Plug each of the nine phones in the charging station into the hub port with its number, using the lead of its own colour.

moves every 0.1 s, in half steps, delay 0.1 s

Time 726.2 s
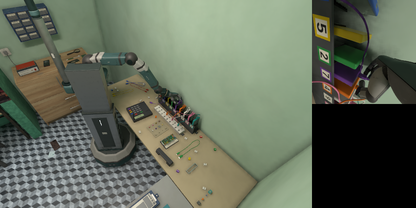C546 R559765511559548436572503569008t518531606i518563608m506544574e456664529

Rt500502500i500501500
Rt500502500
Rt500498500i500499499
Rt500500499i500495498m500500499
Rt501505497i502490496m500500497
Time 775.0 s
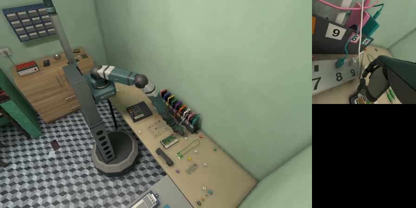C546 R553800453500600500595500468003t517533607i519559608m506544568e477675475

Rt499492499
R500498500i499502500
R500494500
R498480498500502500500
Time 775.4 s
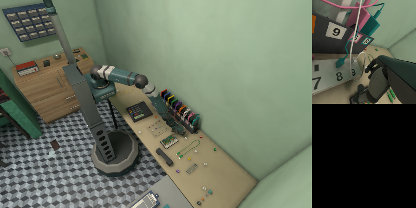C546 R553801453500600500595500468026t516519606i517576608m506544574e477675475

R494466499
R488452499
R482442502
R472436505
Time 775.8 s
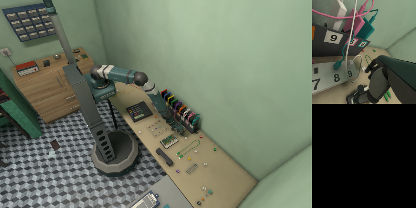C546 R551794453500600500595500468027t516518606i516576608m506544574e477668475

R466434506
R470444505
R480460504
R490480503
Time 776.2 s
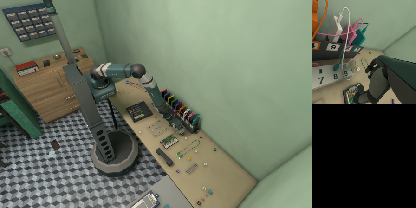C546 R545780454500600500595500467027t516518606i516576608m506544574e474652475

hold
hold
hold
R485506530502498500500t501504500i501495500
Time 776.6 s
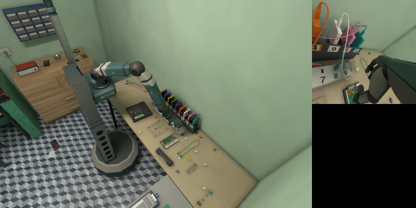C546 R544778454500600500595500467027t516518606i516576608m506544574e473649475

R470514559504496498500
R460518583504494498500i501495500
R456522595504492500500t500502500i500495500
R452522602504490500500t500502500
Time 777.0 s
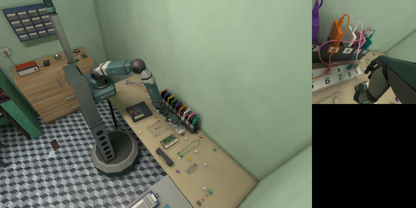C546 R537781468501600502596500471020t517522606i517570608m506544574e474648480

R453522604506488499500t499497500i500499500
R453522604506488499500t500503499i501495498m500500499
R453524604506486499500t500504500i500499500m499500500
R450524602506486499500t500504499i500496499m500500499
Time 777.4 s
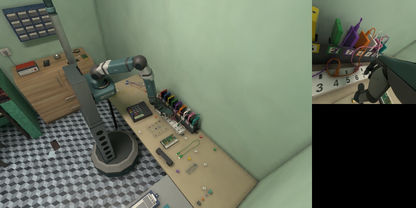C546 R527786490502600506598500479017t517523606i518566607m506544574e476648491

R448526600506486499500t501502501i500502501m500500501
R444526600506486499500
R442528597508486499500
R438530595508486499500
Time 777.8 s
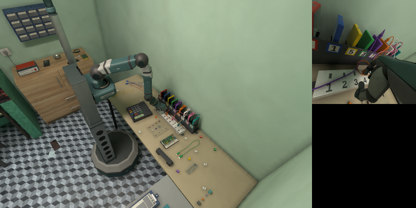C546 R516791512502599510600499490014t518526607i518567608m506544574e478651503

R440528595508486501500
R441528591506484501500t500500499
R444526582506484501500
R456518563506488501500
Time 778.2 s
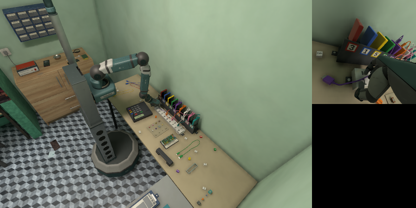C546 R503798531500599515600500502014t518526607i518567608m506544575e478657518

R472512543504492500500
R485508526
R494504515502498500500
R497500506
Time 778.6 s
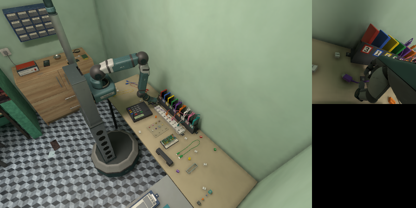C546 R498800539499598517600500507014t518526606i518567608m506544575e477661526

hold
hold
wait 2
R496516519502498502500t500501500i500498499
R492530535504496502500t500506498i501494497m500500498
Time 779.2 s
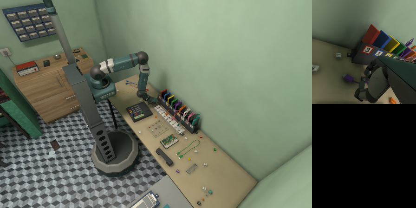C546 R497800540499598518600500507014t518526606i518567608m506544575e477661527

R492532535504496500500t500502499i500497499m500500499
R493526529504498500500t500507498i501494498m500500497
R496514517t500500501i500500501m500500501
Rt500504499i500496499m500500499
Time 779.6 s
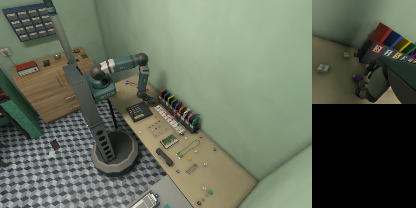C546 R496806546498598520600500509008t518530605i518563606m506544573e476667532

R500500502500500500500t500497502i499503502m500500502
hold
hold
hold
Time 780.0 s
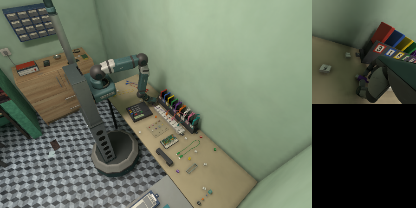C546 R496807547498598521600500510008t518531606i518563607m506543574e476668533

Rm499494502
hold
Rm499495503
Rm500496505
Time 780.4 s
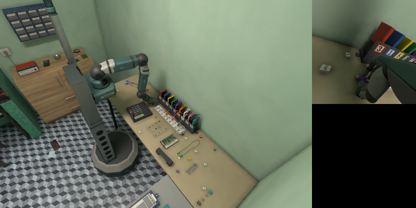C546 R496807547498598521600500510007t518529607i518564608m506539576e476668533

Rm500497506
Rm500498506
Rm500498507
Rm500498507
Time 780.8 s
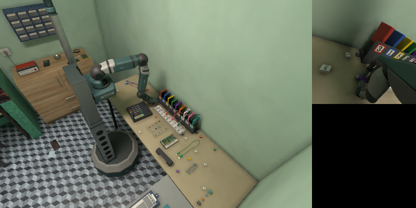C546 R496807547498598521600500510005t518529607i518564608m506535583e476668533

hold
hold
R498508500
R498516500
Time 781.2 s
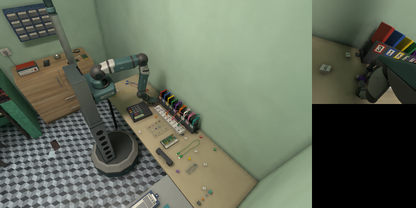C546 R496807547498598521600500510004t518529607i518564608m506533589e476669533

R496518500
R494512501
R496506500m500501500
hold
